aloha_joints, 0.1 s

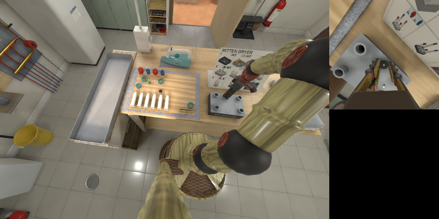R joints 30 7 31 99 0 43 -72, 477 -253 81, 0 0 -100, 67 -74 0, 25. Torso joints 214. Base. Camera 34 192 795, 38 2 -92, 6 -100 0
[0.518, 0.117, 0.536, 1.733, 0.004, 0.748, -1.261, 0.19, 0.214, 0.000, 0.000, 0.000]

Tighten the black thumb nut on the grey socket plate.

[0.515, 0.119, 0.540, 1.733, 0.001, 0.744, -0.758, 0.00, 0.214, 0.000, 0.000, 0.000]
